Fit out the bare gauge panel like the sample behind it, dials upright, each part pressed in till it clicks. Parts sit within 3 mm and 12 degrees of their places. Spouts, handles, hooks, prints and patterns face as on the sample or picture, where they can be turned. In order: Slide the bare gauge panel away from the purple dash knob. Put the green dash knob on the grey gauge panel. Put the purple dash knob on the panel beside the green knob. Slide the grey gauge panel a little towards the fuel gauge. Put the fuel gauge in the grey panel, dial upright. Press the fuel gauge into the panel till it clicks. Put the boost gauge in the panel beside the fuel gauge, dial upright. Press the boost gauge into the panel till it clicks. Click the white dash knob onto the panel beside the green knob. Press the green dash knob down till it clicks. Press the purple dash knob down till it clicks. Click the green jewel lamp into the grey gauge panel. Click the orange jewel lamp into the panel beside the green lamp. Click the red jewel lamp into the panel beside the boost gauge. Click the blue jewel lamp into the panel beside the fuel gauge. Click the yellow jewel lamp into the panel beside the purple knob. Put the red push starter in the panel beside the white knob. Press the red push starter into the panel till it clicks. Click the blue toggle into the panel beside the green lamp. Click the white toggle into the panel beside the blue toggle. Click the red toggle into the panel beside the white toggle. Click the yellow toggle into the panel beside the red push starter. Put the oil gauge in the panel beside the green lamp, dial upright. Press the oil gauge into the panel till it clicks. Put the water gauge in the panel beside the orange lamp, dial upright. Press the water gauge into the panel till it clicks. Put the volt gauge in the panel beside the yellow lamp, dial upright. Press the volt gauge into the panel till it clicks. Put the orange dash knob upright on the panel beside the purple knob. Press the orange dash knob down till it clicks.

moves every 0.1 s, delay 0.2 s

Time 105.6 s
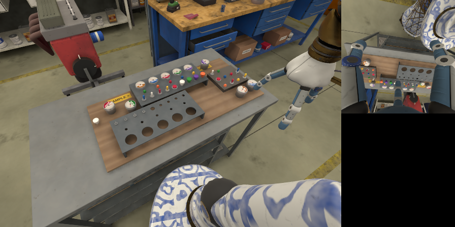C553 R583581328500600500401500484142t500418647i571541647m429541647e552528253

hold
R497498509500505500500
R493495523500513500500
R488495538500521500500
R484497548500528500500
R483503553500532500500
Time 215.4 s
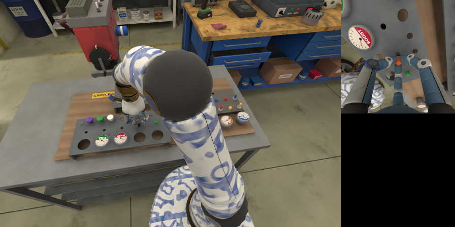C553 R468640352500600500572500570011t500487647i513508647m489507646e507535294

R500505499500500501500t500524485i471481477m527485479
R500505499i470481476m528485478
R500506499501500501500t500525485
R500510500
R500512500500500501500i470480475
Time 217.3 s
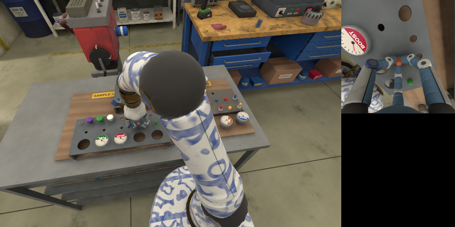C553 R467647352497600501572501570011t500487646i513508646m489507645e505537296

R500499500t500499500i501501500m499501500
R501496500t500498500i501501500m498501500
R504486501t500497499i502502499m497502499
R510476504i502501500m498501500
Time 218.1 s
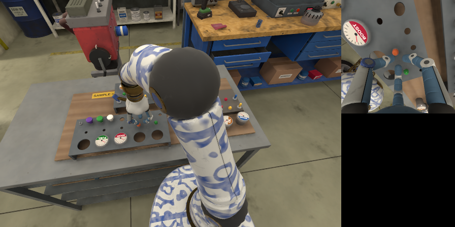C553 R478638356498600501572501570021t500481646i516510646m485509646e512533294

R549498519
R549499519500500499500
R549500519
R549501520i501500500
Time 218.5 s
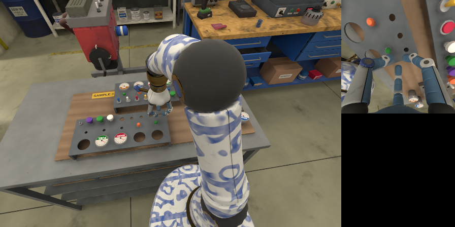C553 R499637364498600501572501569023t500480646i517510647m483510646e519532297

R549500520
R549500520500500499500
R550500520
R548500520
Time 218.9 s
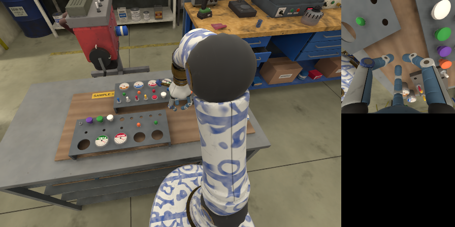C553 R518637372498600501572501570024t500480646i517510647m483510646e523533303

R549500520
R549500519
R549500519
R549501519
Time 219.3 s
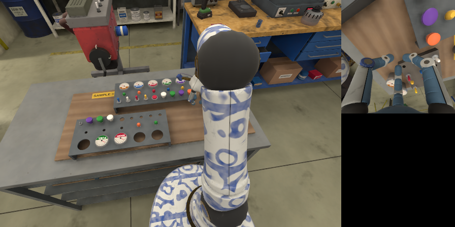C553 R542637382499600500572501570024t500480646i518510647m483510646e528537311

R549502520
R548504520
R548510519e517521526
R544516517
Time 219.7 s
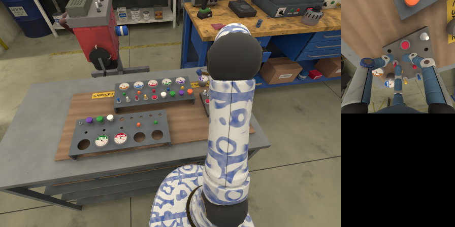C553 R560637390499600500572501570024t500480646i518510647m483510646e536543321

R532522513
R519525507
R508518503
R502508501
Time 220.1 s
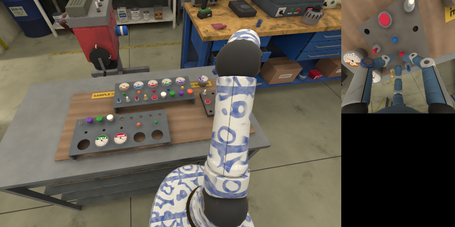C553 R577645396499600499572501570024t500480646i518510647m483510646e542552331

R500502500
hold
hold
hold
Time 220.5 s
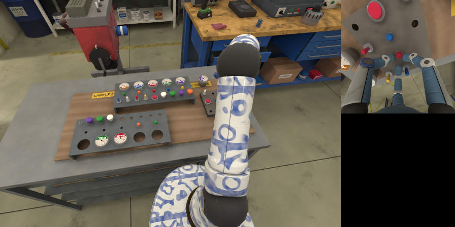C553 R578649397500600500572500570024t500480646i518510647m483510646e543553332

R498504502
R497508504
R498511504
R499511501
R500507500
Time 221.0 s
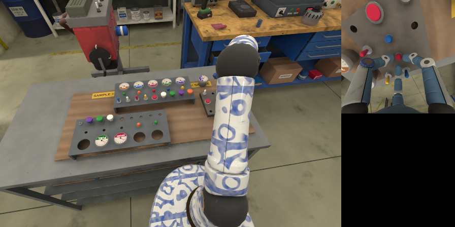C553 R577652398500600500572500570024t500480646i518510647m483510646e543555333

hold
hold
hold
Rt500505500i495497500m504497500
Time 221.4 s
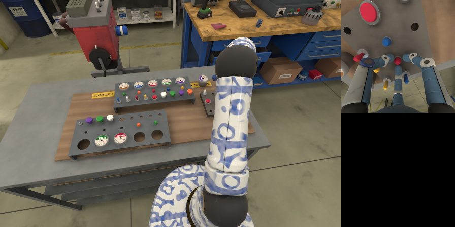C553 R577654398500600500572500570024t500480646i518510647m483510646e543555334

hold
Rt500505500
Rt500505500i495497500m504498500
Rt500500499i495497500m501500500
Rt500507496i490494494m510495495
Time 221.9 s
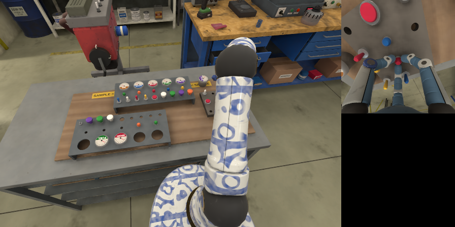C553 R577654398500600500572500570015t500485647i513507648m486508647e543555334

Rt500515492i481489487m519489488
Rt500519490i478487483m523487484
R500492499t500514492i483490488m518490488
R499477499i483490488m518489488
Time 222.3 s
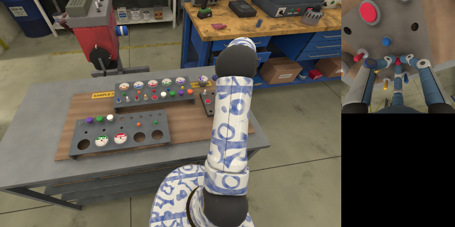C553 R577654398500600500572500570011t500486646i511507646m488507646e543555334

R491466496t500515492i482489488
R477462492m519489488
R463468487t500516492i480488487m520488487
R454479483t500518490i478487484m522486484
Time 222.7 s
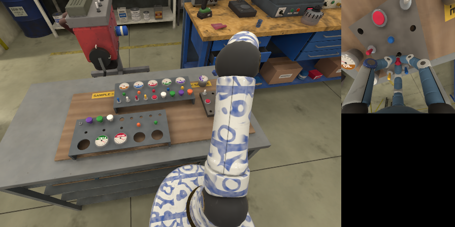C553 R570639396500600501572500570011t500486646i511507646m488507646e540549328

R449488481499500500500t500520489i476486482m524485482
R449494481
R448498481
R448499480499500500500
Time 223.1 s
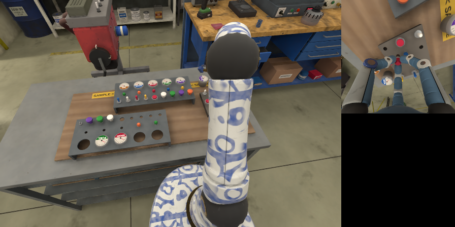C553 R549635388500600501572500570011t500487646i511507646m488507646e531540316

R447500480
R448500480
R448500481
R448499481
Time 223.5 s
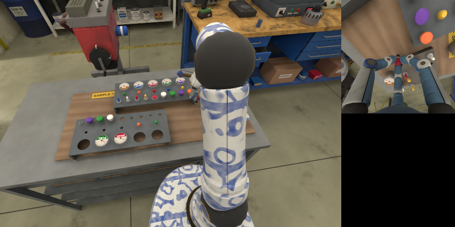C553 R526635379500600500572500569011t500487646i511507646m488507646e524535307

R448499481
R448500481
R449500481499499500500
R449500481
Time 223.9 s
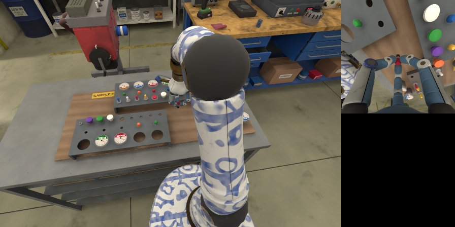C553 R503635370500600500572500570011t500487646i511507646m488507646e519533300

R448500481500500500500
R448500480
R449500480i477485482e481503493
R448500481
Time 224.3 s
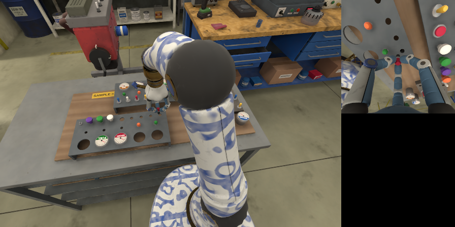C553 R484635362501600500572499570011t500487646i511507646m488507646e513534297

R447501481
R449502481
R453505482
R457510484
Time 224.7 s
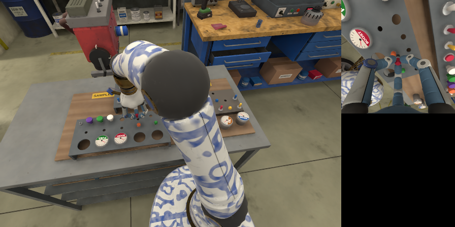C553 R459636353501600500572499570011t500487646i511506646m488507646e504537294

R470511490
R487508496
R498504499
R501502500
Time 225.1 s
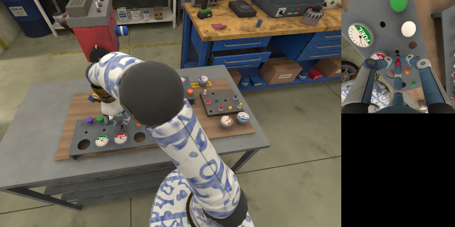C553 R448640349500600500572500570011t500487646i511506646m488507646e497540294

hold
hold
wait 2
R499502500t500523486i473482478m528482477
R499505500t500530479i466478467m535478466
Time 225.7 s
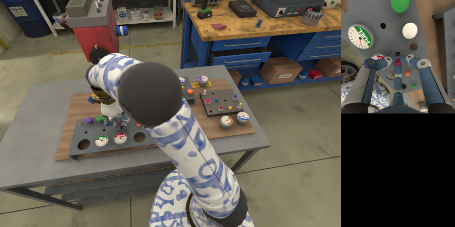C553 R448640349500600500572500570011t500487646i511506646m488507646e497540295

R499506500t500531478i465478465m536478464
R500507500
R500510500m536478465
R500512500
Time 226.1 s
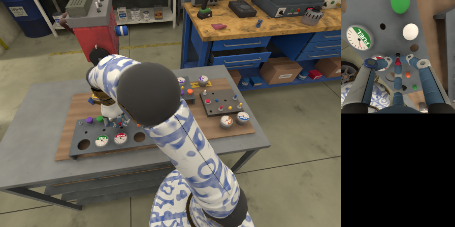C553 R448642349500600500571500570010t500487645i511506646m489507645e496541295

R500511500
R500508500
R500507500
R500507500
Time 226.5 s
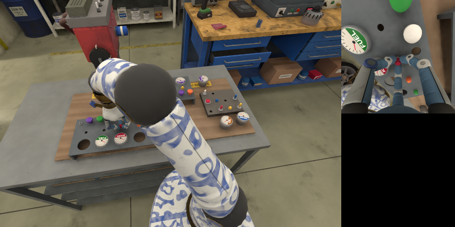C553 R448647349500600500571500570010t500487645i511506645m489507645e494543296

R500509500
R500511500
Ri464479465m536479466
R500510500
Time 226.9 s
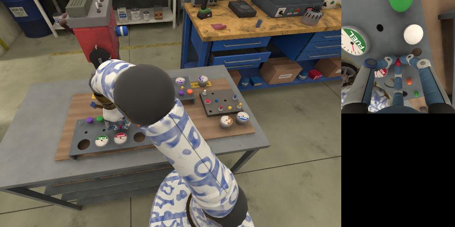C553 R447648349500600501571500570010t500487645i510506645m488507645e493543297

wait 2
R500508500t500517491i479488486m521488486
R500505500t500499500i499500500m501500500
R500503500i501500500m499500500
R501501500t500498500i501500500m499500500
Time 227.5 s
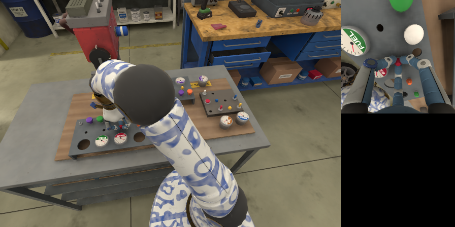C553 R447648349500600500571500570011t500487645i511507645m488508645e494543297

R501499500t500499500i501500500m499500500
R501495500t500498500i501501500
R505485502m499501499
R512476504t500499499
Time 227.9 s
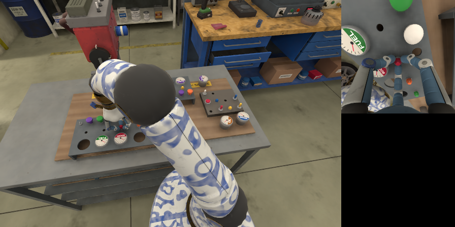C553 R448646349500600500571500570016t500483646i513508646m486508646e495542296

R528477510t500499500i502501500m499501500
R543484516t500498500i503501500m498501501
R550491519t500498502i503501501
R552495520t500498501i503501501m498501501
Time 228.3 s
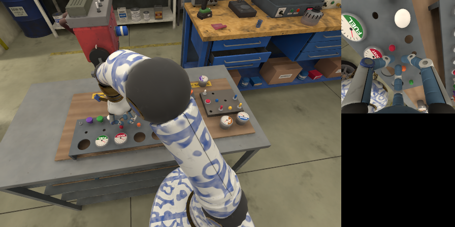C553 R459638353500600500572500570019t500482645i514509646m485509645e503537295

R552498520
R552500520
R552500519
R551500519
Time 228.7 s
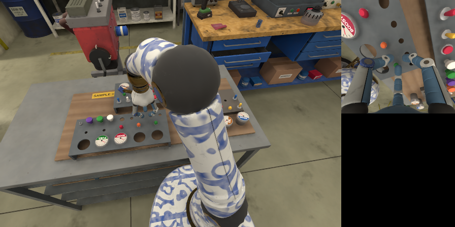C553 R484637363500600500572500570023t500481646i517510646m483510646e511534297

R552500520
R551500520
R552500520500500500500
R552500520
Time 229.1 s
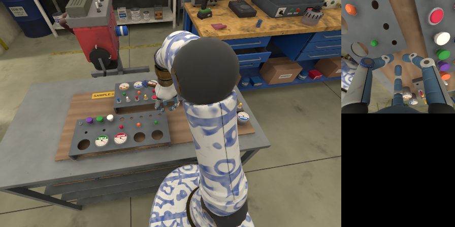C553 R504637371500600500572500570023t500480646i517510646m483510646e518534301

R552500520
R551500519
R553500519
R552500520
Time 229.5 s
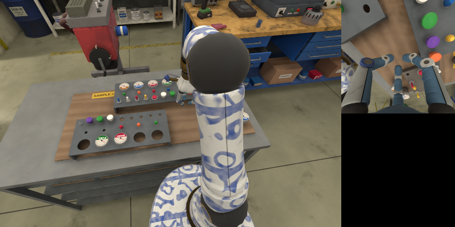C553 R527637380500600499571501570023t500480646i517510646m483510646e524536308

R551502520e512512521
R551504520e513514523
R550509519
R549514518501500500500
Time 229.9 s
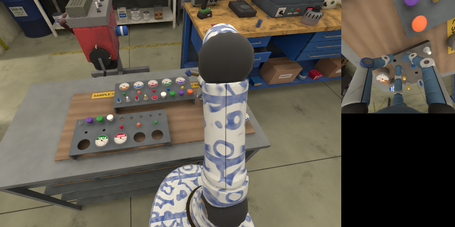C553 R552638390500600499571501570023t500480646i517510646m483510646e530541317

R536522513
R522527508
R509519504
R503508501
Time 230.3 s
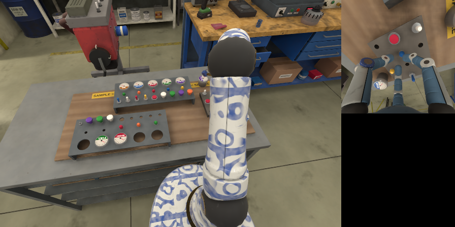C553 R565648395500600499571501570023t500480646i517510646m483510646e536549327

hold
hold
hold
R498504502
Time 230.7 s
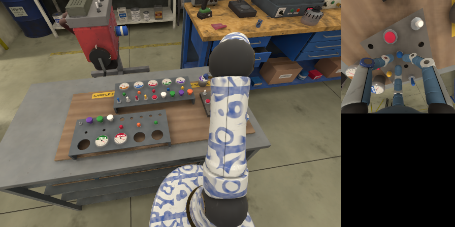C553 R566649395500600500571500570023t500480646i517510646m483510646e537549328

R497509505
R498512504
R499511501
R500507500
R500502500
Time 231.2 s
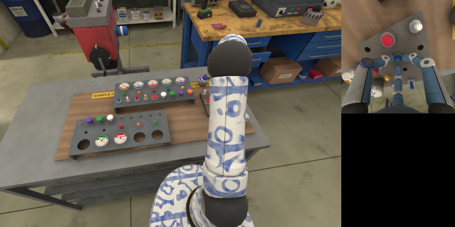C553 R565653396500600500571500570023t500480646i517510646m483510646e537552330

hold
hold
hold
Rt500502500i498499500m501499500
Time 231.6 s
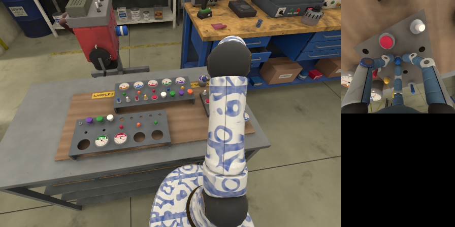C553 R565654396500600500571500570023t500481646i517510646m483510646e537552331

Rt500504500i496498500m503498500
hold
Rt500504500i496497500m503498500
Rt500504500i496497500m503498500
Rt500502500i498499500m503498500
Rt500501500m501500500
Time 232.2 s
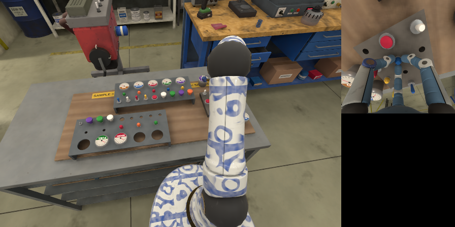C553 R565654396500600500571500570015t500485647i513508647m487508647e537552331

Rt500508496i489493494m510494495
Rt500516491i479488486m519489487
hold
R500497500t500514493i482489488m517490489
R500485500
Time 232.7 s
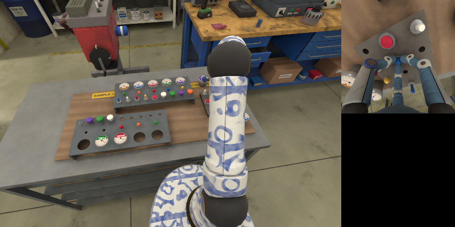C553 R565654396500600500571500570011t500486646i511507646m488507646e537552331

R497472499500501500500m517491490
R485465495500502500500
R472464490500502500500
R460472486500502500500t500515492i481488487m518490489
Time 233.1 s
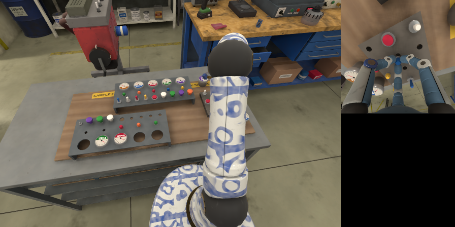C553 R562644395500600500572500569011t500486646i511507646m488507646e535547326

R454484483499503500500t500517491i479487485m520489487
R450492482499503500500t500519489i476485482m522487484
R449496482499503500500t500517490i478486484m521488486
R449498482499503500500t500515492i481488487m519490488
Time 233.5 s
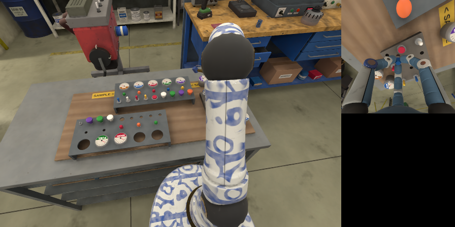C553 R543635388500600500575500566011t500487646i511507646m488507646e528540315

R450499482499503500500t500513493i482489488m517491490
R450500482500503500500
R449499482500503500500
R449499481499503500500
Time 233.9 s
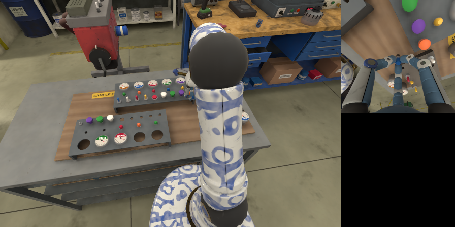C553 R524635381500600500578500563011t500487646i511507646m488507646e521536307

R450500482
R449500482500502501500
R449500482500503501500
R449500481500503500500e482502490
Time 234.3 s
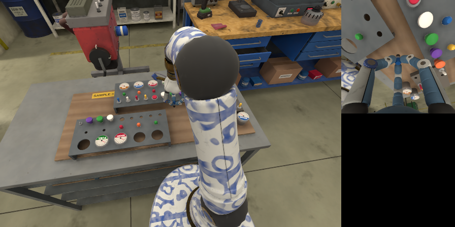C553 R502635373501600500580499560011t500486646i511507646m488507646e515535301

R450500482500503500500e481503491
R450500482500503501500
R449500482499503501500
R450499482499503500500
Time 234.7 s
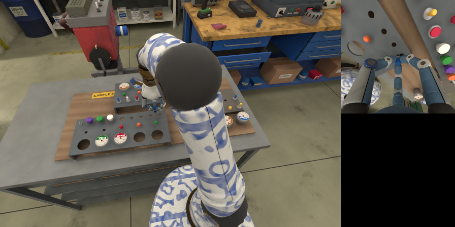C553 R477635363500600500583500556011t500486646i511507646m488507646e508536297

R450500482500503500500
R449500482500503501500
R450501483500503501500t500515492i482487487m518490488
R450502482500503500500
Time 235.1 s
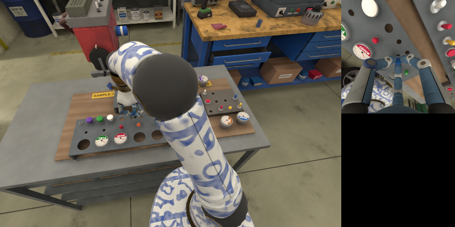C553 R458635356501600500585500552011t500486646i511507646m488507646e499539295

R450503482500502500500t500514493i483488488m517491490
R455507484500502501500
R464511487500502501500t500515492i481488487m518491489
R480510493t500517491i479486485m520489487
